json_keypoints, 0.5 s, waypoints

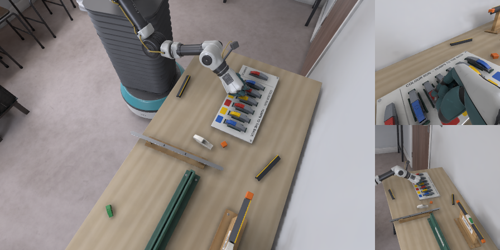R 700 -372 43, 63 33 -70, 48 -88 2, 0, tips 21 44 80, 18 46 124, 7 44 74, -10 40 66, -22 38 60. Base. Camera 638 -985 825, -16 42 -89, 96 29 -4
{"arm": {"points": [624.7, -411.7, 127.7, 695.5, -363.2, 43.2, 705.1, -380.7, 43.5], "thumb": [20.9, 43.8, 80.3], "index": [18.1, 45.9, 123.9], "middle": [6.6, 43.6, 74.0], "ring": [-10.2, 40.0, 66.5], "little": [-22.4, 38.4, 59.8]}, "base": [0.0, 0.0, 0.000]}

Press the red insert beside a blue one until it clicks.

{"arm": {"points": [625.7, -410.5, 126.7, 694.0, -361.3, 40.6, 703.6, -378.8, 40.5], "thumb": [21.4, 44.1, 80.7], "index": [16.2, 49.3, 124.7], "middle": [6.2, 43.5, 74.5], "ring": [-10.1, 40.0, 66.4], "little": [-22.4, 38.4, 59.7]}, "base": [0.1, 0.0, 0.001]}
